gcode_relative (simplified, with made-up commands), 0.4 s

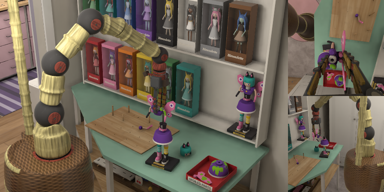R 599 57 1059, -2 -1 -100, 86 52 -2, 49. Base. Camera -323 -1654 2064, 40 81 -44, 90 -44 -1

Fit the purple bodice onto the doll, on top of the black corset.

G91 G1 X18.9 Y-44.3 Z48.1 A0.3 B0.2 C2.5 S45.3
